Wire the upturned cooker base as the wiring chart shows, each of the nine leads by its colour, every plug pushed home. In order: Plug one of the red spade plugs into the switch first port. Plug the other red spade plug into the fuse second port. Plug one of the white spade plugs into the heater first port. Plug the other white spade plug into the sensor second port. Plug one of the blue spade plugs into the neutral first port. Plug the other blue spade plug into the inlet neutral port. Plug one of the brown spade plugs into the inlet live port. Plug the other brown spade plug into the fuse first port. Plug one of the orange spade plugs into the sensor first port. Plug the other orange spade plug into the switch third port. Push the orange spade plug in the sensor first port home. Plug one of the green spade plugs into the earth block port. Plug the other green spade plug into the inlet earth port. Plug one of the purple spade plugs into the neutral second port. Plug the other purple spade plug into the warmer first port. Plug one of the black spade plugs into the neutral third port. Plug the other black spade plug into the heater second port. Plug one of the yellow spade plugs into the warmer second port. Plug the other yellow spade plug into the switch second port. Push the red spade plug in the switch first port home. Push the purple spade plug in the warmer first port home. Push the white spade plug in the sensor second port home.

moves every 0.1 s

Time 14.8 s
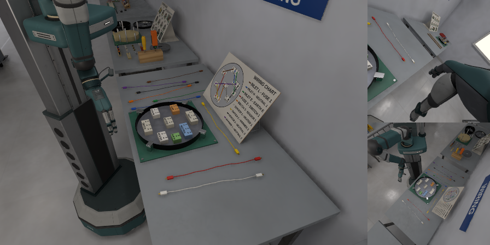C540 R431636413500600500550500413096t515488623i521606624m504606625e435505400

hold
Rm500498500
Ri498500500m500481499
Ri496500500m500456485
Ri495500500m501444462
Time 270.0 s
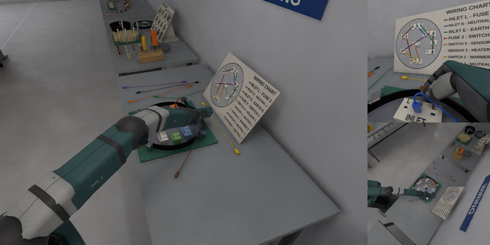C540 R526678481483567572597498524001t515535625i516558626m506544565e466607366

R500505500
R500505500
R500505500
hold
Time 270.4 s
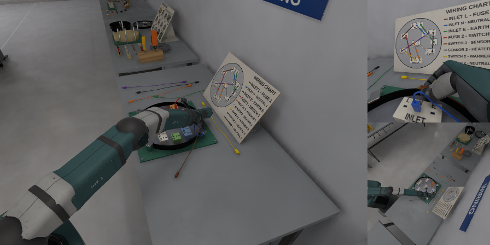C540 R526679481484567573597497524001t517535625i516559626m507544567e466608366

hold
R499504500
Rt499506498m500500501
Ri500493498
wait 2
R500505500
hold
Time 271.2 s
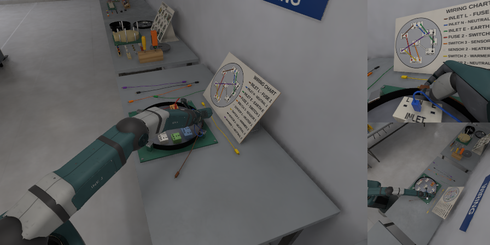C540 R526679481484567573597497524001t517535625i516559626m507544568e466608366

R500505500
hold
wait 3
R500492500t499510497i502489496m500499501
R499480500499499499500t500517495i503483494m500500499
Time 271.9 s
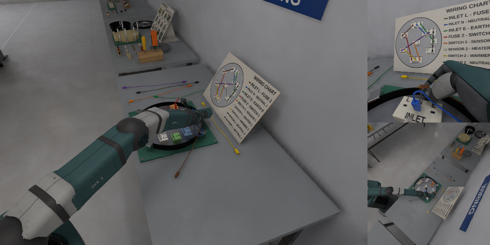C540 R526679481483567572597498524001t516535625i516559626m507544568e466608366

R496469502497495494500t501519493i504480492m500500497
R491467503492490488500t500513496i502486496
R484474506486482479500t500511497i501488496m500500497
R479483508482476471500m500500497
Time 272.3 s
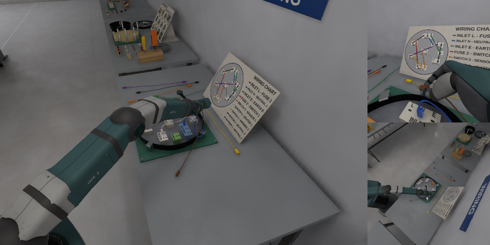C540 R523667482486577563591485538000t515536625i516559626m507544565e464598366

R477489509480472467500
R478489509479471466500m500501498
R479490508479471465500
R481491508481470465500
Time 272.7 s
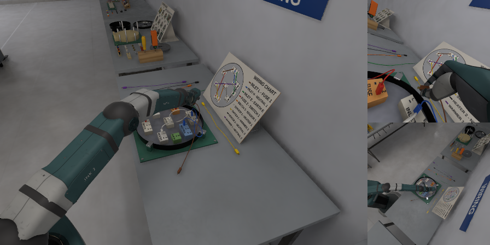C540 R515663484508593536554466577001t515535625i516558626m507545563e459595368

R483492508481470465500
R483492508482470465500
R484492508482470464500
R485495509484471466500
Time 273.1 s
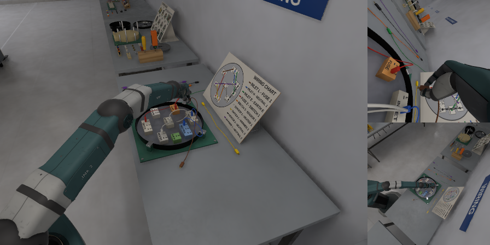C540 R510660487543587522501475597002t515535625i516558626m507545563e455595370

R489505508487477473500
R492517506491484481500t501514495i502487495
R497527502495492490500t502516495i503485495
R500531499t501512496i502489496
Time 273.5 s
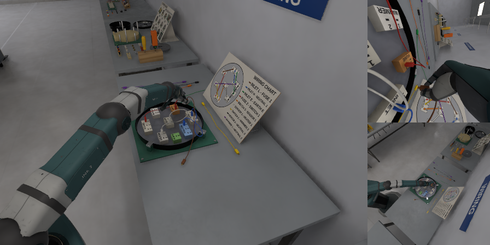C540 R507665489562575524472493596001t515535625i516558626m507545563e453600372

R505524494
R509514491501502500500
R510504490501502500500
R508501491
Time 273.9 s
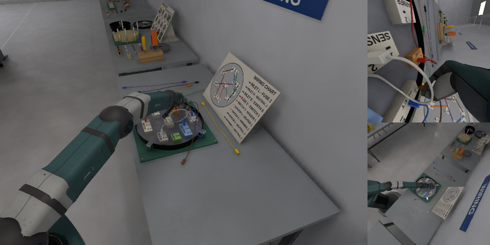C540 R510672486562575523473493596001t515535625i516558626m507545563e455601371

R505500495
hold
hold
hold
R500500499500500500500
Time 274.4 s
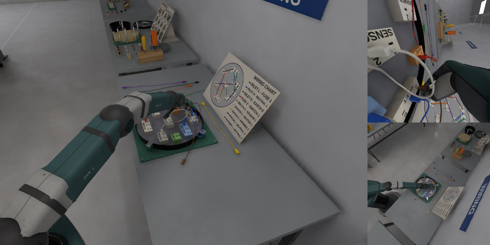C540 R511672485563575522474493596001t515535625i516558626m507545563e455600371

hold
hold
R500499500
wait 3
R500499501
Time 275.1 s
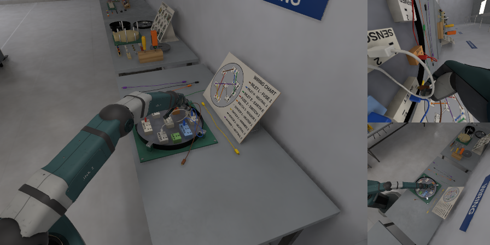C540 R511672485563575522474493596001t515535625i516558626m507545563e455600371

hold
hold
hold
R500502499501501501500
R499503499502502502500
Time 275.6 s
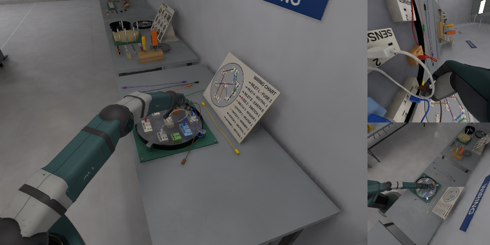C540 R511672485562575523475492596001t515535625i516558626m507545563e455600371

R499505500
R500506500
hold
hold
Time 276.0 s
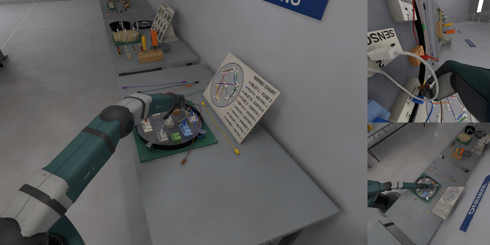C540 R511674485562575523475491596001t514536625i516558626m507545563e455601371

Rt502513496i502486496
Rt502515495i503484494
Rt502517494i503482493
Rt502519493i503480492
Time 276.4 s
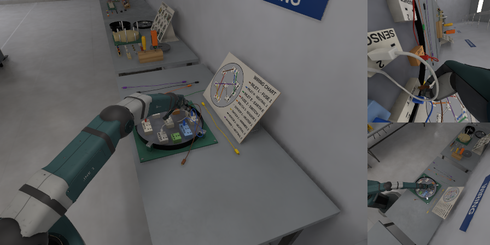C540 R511674485562575523475491596001t514536625i516558626m507545563e455601371

Rt502521492i503479491
Rt503522492i504478491
hold
Rt504525490i505475489
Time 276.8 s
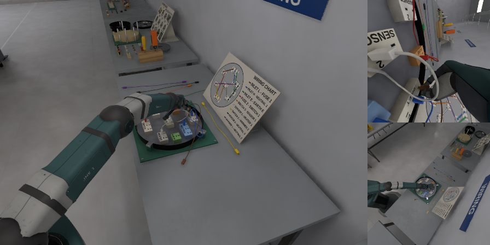C540 R511674485562575523475491596000t514537624i518558626m507545563e455601371

R500502500502501500500t505534483i505465481
R500503499504502501500t505536482i506464480
R500503499505503502500
R501505499506503503500
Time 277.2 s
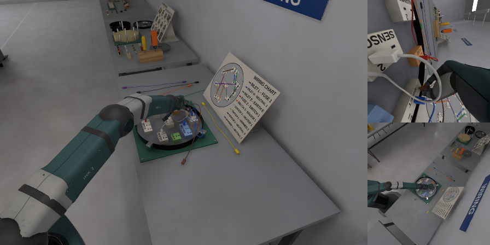C540 R511674485561575526478485596000t512537624i516558626m507545563e455600371

R501506499506503503500
R501507499505503503500
R501508499504503503500
R501509498503502503500
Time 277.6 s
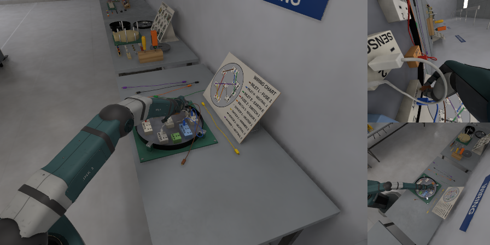C540 R511675485559575529483477596000t508539623i516558626m507545563e455600371

R501508498502502502500
R502507499
hold
hold
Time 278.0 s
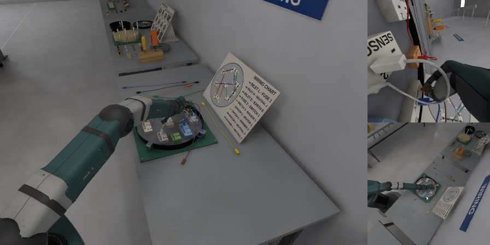C540 R511676485558575530484475595000t507541623i516559626m507545563e455600371

hold
R501506498
R501506497
R501507497
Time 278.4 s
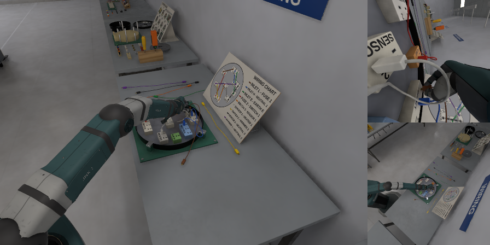C540 R511676485558575530484474595000t507541622i516559626m507545563e455600371

R501508497i507462479
hold
R502508498
hold
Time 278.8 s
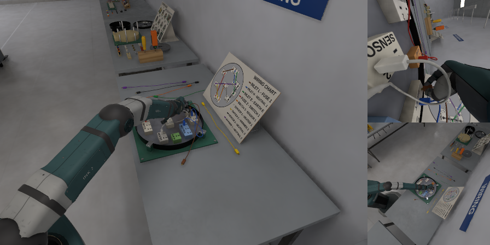C540 R510676485559575530484474595000t506542622i516559627m507545563e455600371

hold
hold
R501505498t513527487i506465481m500500501
R501503499t511513495i503479491m500500502
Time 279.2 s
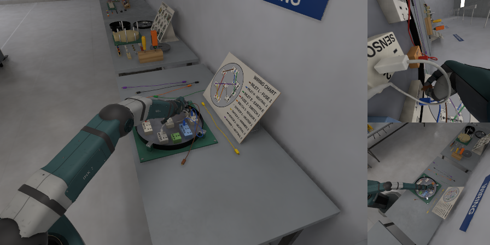C540 R510676484558575530484475595000t506542622i517560627m507545563e455600371

Rt510496501i500496497m499499506
R501502499498499499500t509489503i499503499m499499507
R500499502491494492500t510489503i498503499
R500494505486488485500t507491501
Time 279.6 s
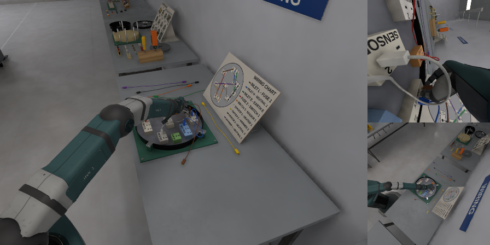C540 R511676485562574527477484596006t516533625i516562625m506544570e455600371

R500494504489490488500m500500502
R500497501t501495500i499500500m500500502
Ri500499500m500500502
R500499500500500500500t498497501m500500502
Rt497497501m500500502
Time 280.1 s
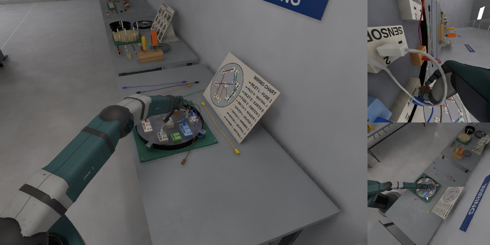C540 R511674486566570526470492595009t519530624i515562625m506544572e455601371

hold
Rt496503500i500495500
R501500499t497505500
Rt498505500i501495500
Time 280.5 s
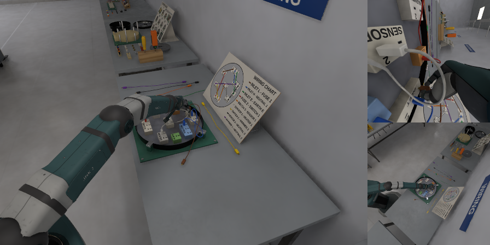C540 R511674485566570526470492595005t516532625i516559626m506544574e455601371

Rt499505500i500496500
R500500500t500509497i502490497m500500499
Rt501519493i503480492m500500497
Rt501517494i503482493
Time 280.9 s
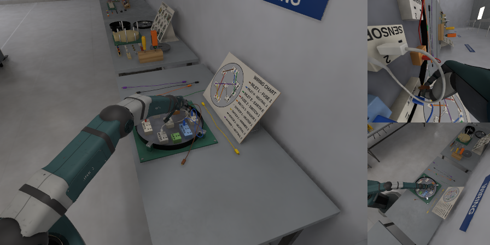C540 R511674485566570526470492595001t515534624i516557626m506544573e455601371

R499500500t501513496i503487495m500500497
Rt501513496m500500497
Rm500500497
Rm500500497
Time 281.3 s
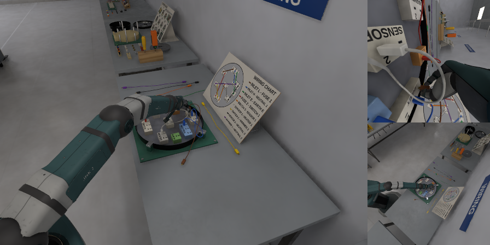C540 R511674485566570526470492595001t515534624i517557626m506544569e455601371

hold
Rm500500497
hold
R500501500
Rm500500497
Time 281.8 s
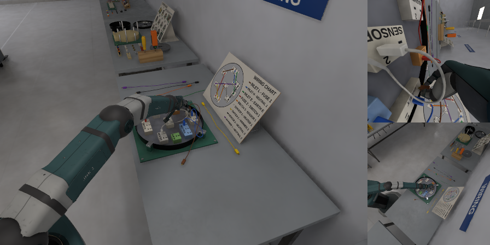C540 R511674485566570526470492595001t515534624i518557626m506544565e455601371

R501501499
hold
Rt501515496i501485495m500501499
Rt502517494i502483493
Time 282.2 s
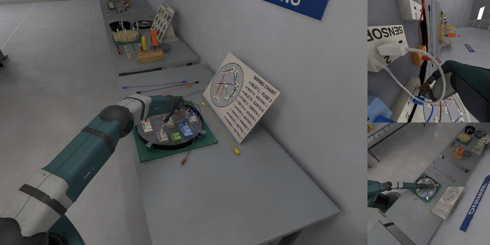C540 R511674485566570526470492595001t515535624i517557626m506545563e455601371

R501502499502501501500t503525490i504475489
R501503498507504503500t504530486i505469484
R502505497509505504500t505533484i506466481
R501506498508504504500t506535483i508465480
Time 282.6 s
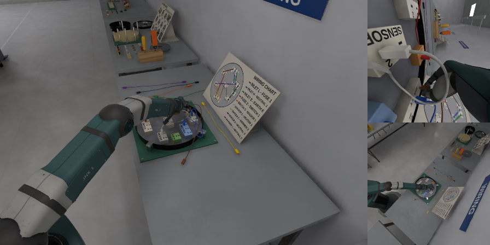C540 R511675485565570530475482595000t513536624i516557626m506545562e455600371

R501507498506503504500t506534483
R501509498504503503500
R501509499502502502500
R501507499501501501500
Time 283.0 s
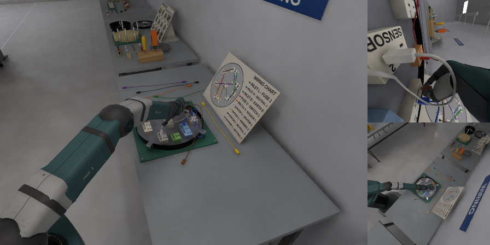C540 R511676485563571532479476595000t509538623i516557626m506545562e455600371

hold
hold
hold
hold
R501502499
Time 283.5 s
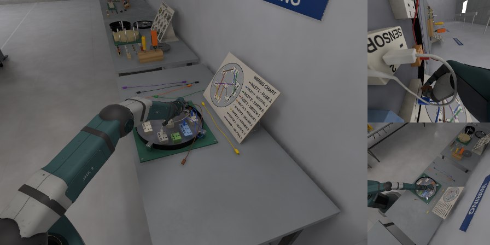C540 R511676485563571532479476595000t509538623i516557626m506545562e455600371

R501498500498500501500
R501493501490498500500
R501489502484496500500
R501488502487496500500
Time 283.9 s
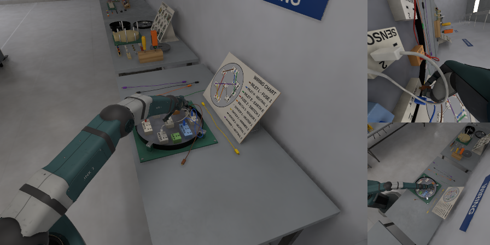C540 R511674485562575524476490596000t512537624i516557626m506545562e455600371

R500489500
R498496500
R499499500500500500500t507528488i506469485
Rt506521492i504476490m500500499
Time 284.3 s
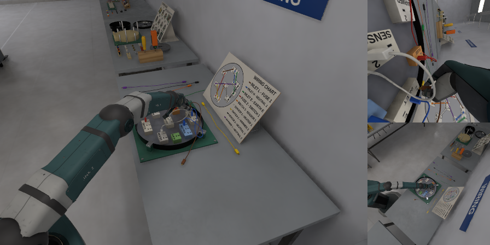C540 R511672485562576522475492596000t511537624i516557626m506545562e455600371

Rt505516495i503481493
hold
Rt506517494
hold
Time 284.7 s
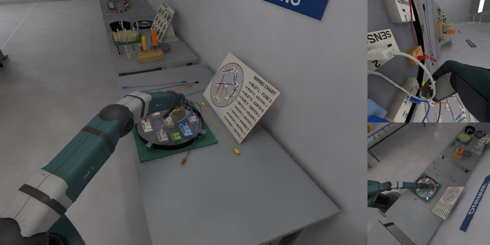C540 R511672485562576522475492596001t512535624i516557626m506545561e455600371

hold
Rt504514496i503486495m500500501
Rt503511497i502489496
R501500500t503508498i502491497
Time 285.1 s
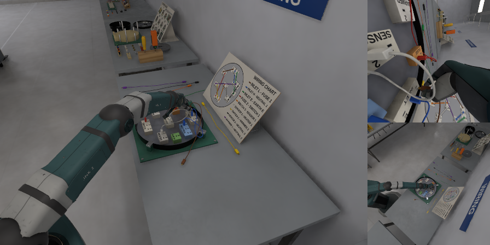C540 R511672485562576522475492596001t512535624i516557626m506545562e455600371

Rt502507498i500493498m500500502
Rt502506498i500494498m500499503
Rm500499503
Rt501506499m500499503
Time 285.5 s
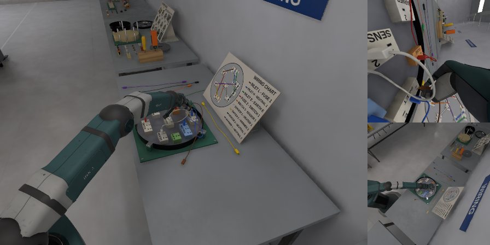C540 R511672485562576522475492596002t513534624i516557626m506544565e455600371

Rt501508498i501492498m500500503
Rt501512496i502489496m500500501
Rt502515495i503486495m500501498
Rm500500497
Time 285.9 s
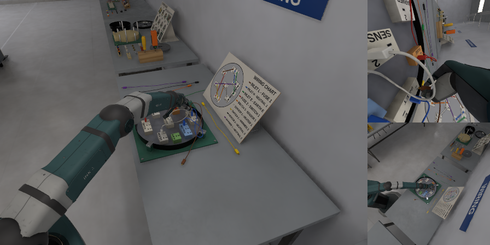C540 R511672485562576522475492596001t512535624i517557626m506545566e455600371

Rt502514496i502486495m500500497
Rm500500498
hold
hold
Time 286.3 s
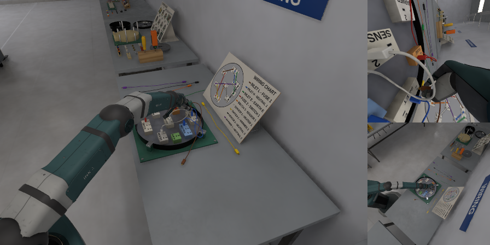C540 R511672485562576522475492596001t511535624i516557626m506545563e455600371

hold
hold
R499499500
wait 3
R498505499509499495500
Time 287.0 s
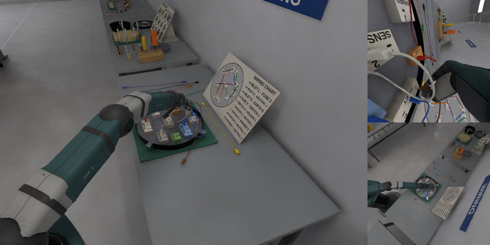C540 R511672485562576522475492596001t511535624i516557626m506545563e455600371

R496509497517498490500
R496510497514499492500t505515496i502485495
R499508498t505517494i503482493
R500505500t505515495i503484494m500501499
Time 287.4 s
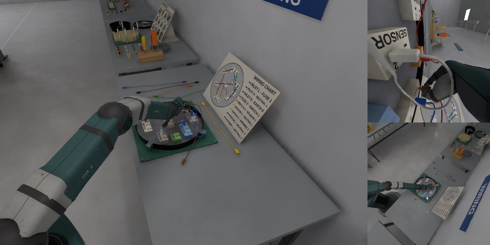C540 R510674485568565535472478594001t512535624i516557626m506545563e455598371

hold
Rt505517495i502481493
Rt505519493i502479491
Rt505522492i503477490
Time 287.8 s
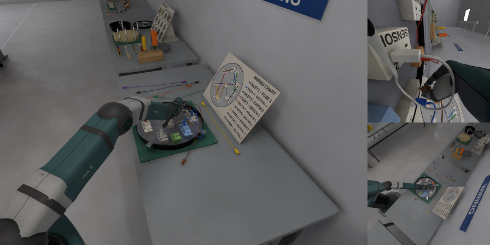C540 R510674485568564535472478594001t511535624i517557626m506546562e455598371

Rt506525490i504474488
Rt507527489i504472486
R501503499t507527489
hold
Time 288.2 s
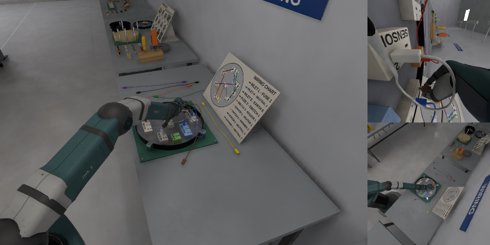C540 R510675485568564535472478594000t511536624i516556626m506546562e455598371

R501500500
R500497500
R500496500499500500500
R500496499t506521493i504479491
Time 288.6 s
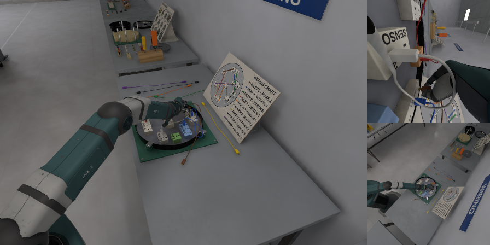C540 R510674485568565535472479594000t511535624i516556626m506546562e454597371

R501496499t505513496i502486495
R501496499
Rt505514496
R500499500
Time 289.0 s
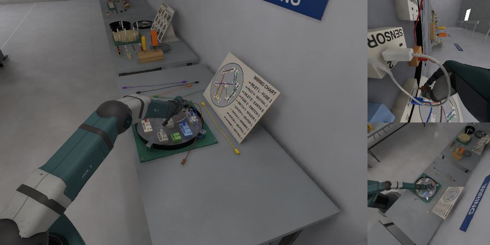C540 R510672484568565535472479594002t512535624i516557626m506546562e454596370

hold
hold
hold
Rt504513496i502487495
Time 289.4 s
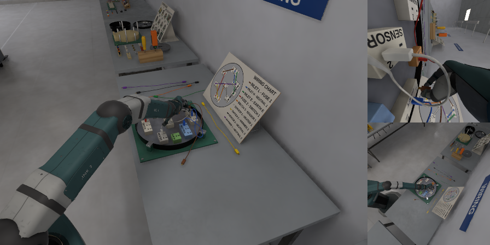C540 R510673485568565535472479594002t512534625i516556626m506546562e454596370

Rt504511497i502490496
Rt503509498i501491497m500499501
Rt502507498i501493498m500499502
Rm500499503
